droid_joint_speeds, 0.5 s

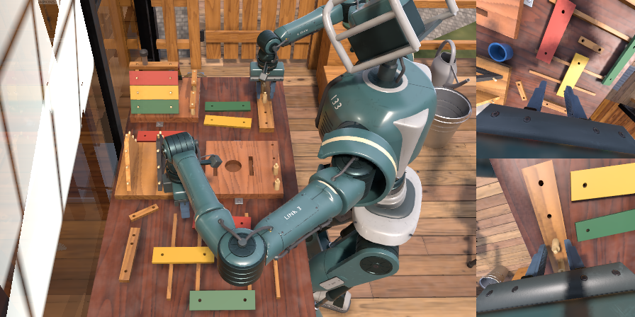R joints 83 71 -98 115 -98 78 -65, 388 -320 55, 0 0 -100, 94 35 0, 35. L joints 89 64 -87 112 -90 92 -103, 421 289 147, 0 0 -100, -48 88 0, 36. Torso joints 389. Base. Camera 70 951 1098, 21 -66 -72, -95 -33 2

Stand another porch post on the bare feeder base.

[-0.04, -0.01, -0.04, -0.02, -0.04, -0.07, 0.00, 0.69, 0.00, 0.00, 0.00, 0.00, 0.00, 0.00, 0.00, 0.67, 0.000, 0.000, 0.000, 0.000]
